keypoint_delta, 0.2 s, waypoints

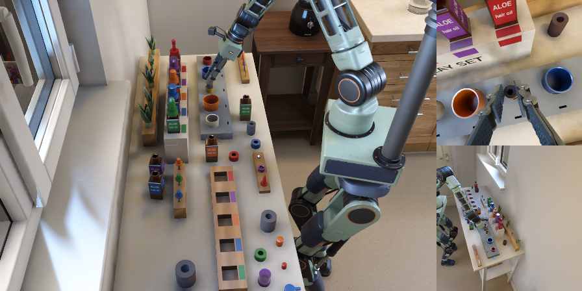R -27 973 1382, -47 88 -3, -7 0 100, 23. Base. Camera 1067, 0 69 72, 100 0 0

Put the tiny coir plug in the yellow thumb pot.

R500515500500500504500500496 B500500500
